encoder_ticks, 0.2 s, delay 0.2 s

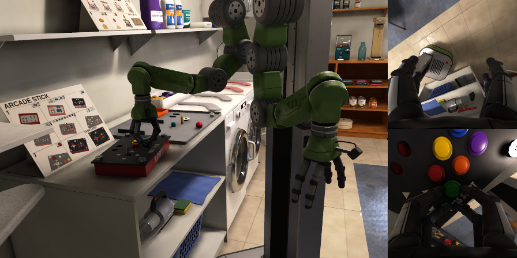R joints -15 -21 64 64 130 135 -48, 452 -98 83, 0 0 -100, -98 -22 0, 29, tips 18 -22 146, 18 23 146, -18 7 142, -18 -7 142. L joints 89 -23 17 124 105 165 -141, 86 439 75, 0 0 -100, 92 39 0, 126, tips 18 74 147, 18 -74 147, -18 -74 147, -18 74 147. Torso joints 814. Base. Camera 568 1067 477, -24 -93 -29, -96 27 -5
1878,1808,2772,2775,3524,3582,1501,29,18,-22,146,18,23,146,-18,7,142,-18,-7,142,3059,1790,2246,3454,3241,3924,440,126,18,74,147,18,-74,147,-18,-74,147,-18,74,147,814,0,0,2048

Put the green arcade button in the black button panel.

1878,1817,2753,2775,3536,3564,1514,14,18,-10,142,18,6,141,-18,5,141,-18,-5,141,3059,1790,2246,3454,3241,3924,440,126,18,74,147,18,-74,147,-18,-74,147,-18,74,147,814,0,0,2048
